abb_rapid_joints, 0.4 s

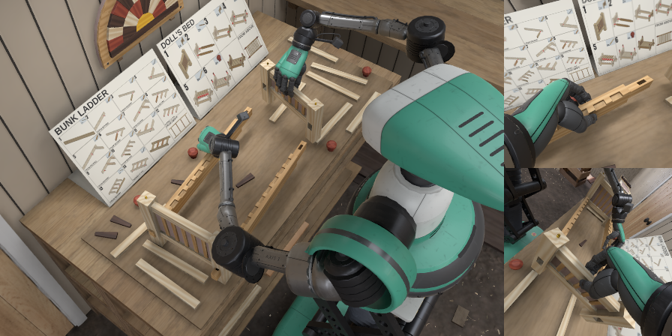R joints 88 62 -98 72 129 -76 -89, 488 -330 203, 0 0 -100, -1 100 0, 12, tips 17 34 124, 20 62 126, 4 58 126, -13 54 122, -28 55 109. L joints 57 12 -71 67 36 -44 66, 591 -91 108, 0 -45 -89, -100 5 -2, 18, tips 16 -29 124, 22 -63 125, 5 -62 126, -13 -60 122, -28 -59 109. Torso joints 368. Base. Camera -42 623 1320, 34 -47 -82, -81 -58 0
T_ROB_R: MoveAbsJ [88.3,61.5,-98.1,72.2,129.4,-75.6,-88.5], vmax, fine, tool0;
T_ROB_R: g_MoveTo 11.7;
T_ROB_R: Set_thumb [17.2,33.6,123.5];
T_ROB_R: Set_index [20.5,62.3,126.1];
T_ROB_R: Set_middle [4.4,58.2,125.6];
T_ROB_R: Set_ring [-12.9,54.1,121.6];
T_ROB_R: Set_little [-28.0,55.1,109.2];
T_ROB_L: MoveAbsJ [56.9,11.6,-71.2,67.1,36.0,-43.5,65.9], vmax, fine, tool0;
T_ROB_L: g_MoveTo 18.0;
T_ROB_L: Set_thumb [16.1,-29.4,123.8];
T_ROB_L: Set_index [21.7,-63.1,125.3];
T_ROB_L: Set_middle [4.9,-61.6,125.6];
T_ROB_L: Set_ring [-12.6,-59.6,122.1];
T_ROB_L: Set_little [-27.6,-58.6,109.0];
Set_torso [368.4];
Set_base [0.0,0.0,0.0];

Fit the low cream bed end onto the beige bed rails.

T_ROB_R: MoveAbsJ [85.6,55.1,-96.9,69.2,128.4,-80.7,-97.7], vmax, fine, tool0;
T_ROB_R: g_MoveTo 0.5;
T_ROB_R: Set_thumb [19.0,66.1,107.9];
T_ROB_R: Set_index [20.1,46.5,120.7];
T_ROB_R: Set_middle [4.5,49.2,121.5];
T_ROB_R: Set_ring [-11.6,49.3,119.9];
T_ROB_R: Set_little [-28.0,55.0,109.2];
T_ROB_L: MoveAbsJ [56.9,11.7,-71.1,67.3,36.1,-43.8,65.9], vmax, fine, tool0;
T_ROB_L: g_MoveTo 3.0;
T_ROB_L: Set_thumb [18.6,-62.2,108.9];
T_ROB_L: Set_index [20.6,-47.6,120.0];
T_ROB_L: Set_middle [5.0,-50.6,120.9];
T_ROB_L: Set_ring [-11.9,-53.8,119.8];
T_ROB_L: Set_little [-27.5,-58.3,108.9];
Set_base [0.1,0.0,0.0];
